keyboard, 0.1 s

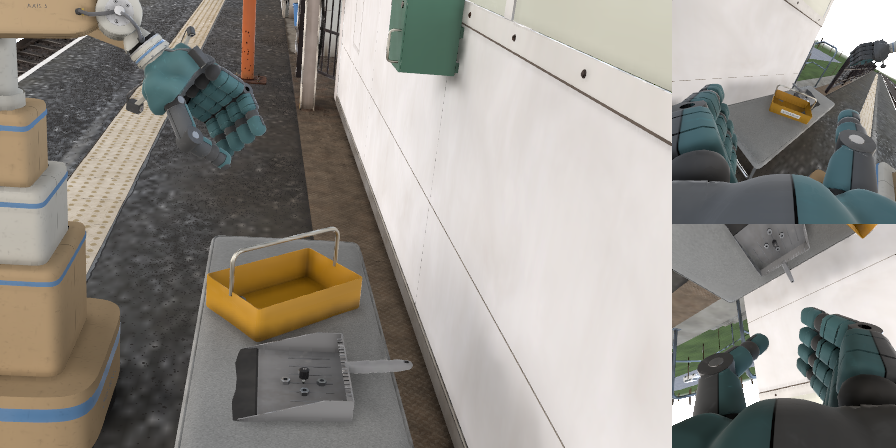R -148 367 1268, 69 72 -4, 32 -25 91, 44, tips 0 -37 181, 43 33 184, 14 33 184, -14 33 184, -43 33 184. L -325 453 2143, 67 17 -73, -64 -38 -67, 156, tips 0 97 180, 43 -93 183, 14 -93 183, -14 -93 183, -43 -93 183. Camera 841, 3 36 93, 100 -9 0

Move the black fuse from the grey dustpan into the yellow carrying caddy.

R> f12 x1 L> d1 f11
